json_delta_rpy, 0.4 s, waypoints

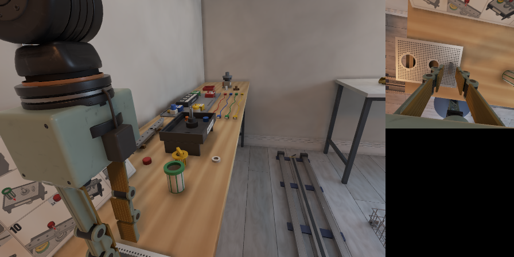R 625 148 881, 0 0 -100, 3 -100 0, 36. Base. Camera 426 307 1162, 31 -87 -39, -95 -30 -7

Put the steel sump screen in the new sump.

{"arm": {"position": {"x": -0.1, "y": -2.7, "z": -38.6}, "rotation": {"roll": 0.1, "pitch": 0.0, "yaw": 0.0}}, "base": {"forward": 0.0, "left": -0.1, "turn_left": 0.0}}
